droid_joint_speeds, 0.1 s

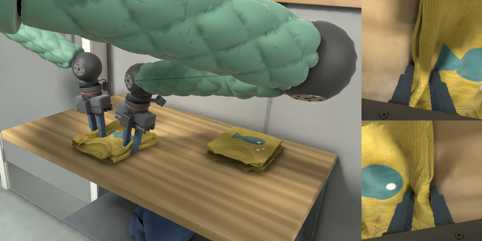R joints 73 37 -101 110 72 -65 75, 657 -48 840, -1 18 -98, 1 -98 -18, 25. L joints 79 40 -109 111 74 -59 75, 656 86 839, 0 -18 -98, 0 -98 18, 24. Torso joints 782. Base. Camera -13 -658 1283, 78 51 -37, 56 -82 5

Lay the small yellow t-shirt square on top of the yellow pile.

[0.00, -0.01, 0.00, 0.00, -0.01, 0.00, 0.01, 0.80, 0.05, -0.04, -0.08, -0.02, 0.01, 0.06, 0.03, 0.81, 0.010, 0.000, 0.000, 0.00]
